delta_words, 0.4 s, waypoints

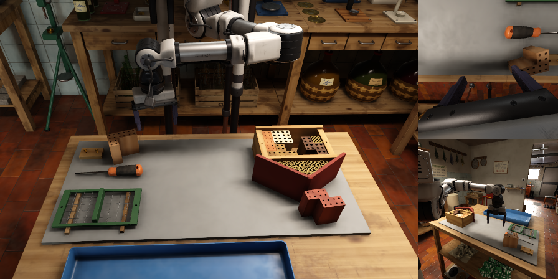R -142 609 740, 1 100 0, -96 1 -28, 97. Base. Camera 754, 2 67 74, 100 -2 0

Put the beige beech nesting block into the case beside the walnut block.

R left 114 away 7 ccw 4 open 9
